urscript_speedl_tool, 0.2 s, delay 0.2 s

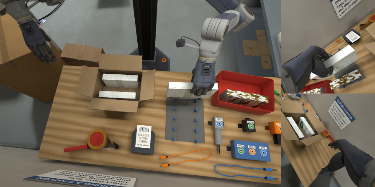R -455 600 434, 0 100 0, 37 0 -93, 96, tips 15 -12 123, 21 106 124, 4 106 125, -13 107 122, -28 104 102. L 189 624 243, 0 100 0, 9 0 100, 25, tips 16 -27 124, 21 -67 125, 4 -67 125, -13 -67 121, -27 -64 109. Base. Camera 926, -5 94 32, 100 5 0

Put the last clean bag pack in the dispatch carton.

speedl(in_tool([0.000, 0.000, 0.000, 0.00, 0.00, 0.00]), a=5) # right
rq_move(0) # right
set_thumb([0.000, 0.000, 0.000]) # right
set_index([0.000, 0.000, 0.000]) # right
set_middle([0.000, 0.000, 0.000]) # right
set_ring([0.000, 0.000, 0.000]) # right
set_little([0.000, 0.000, 0.000]) # right
speedl(in_tool([0.233, 0.033, -0.041, 0.00, 0.00, 0.00]), a=5) # left
rq_move(227) # left
set_thumb([-0.006, 0.002, 0.000]) # left
set_index([0.000, 0.000, 0.000]) # left
set_middle([0.000, 0.000, 0.000]) # left
set_ring([0.000, 0.000, 0.000]) # left
set_little([0.000, 0.000, 0.000]) # left
set_base([0.000, 0.000, 0.00])
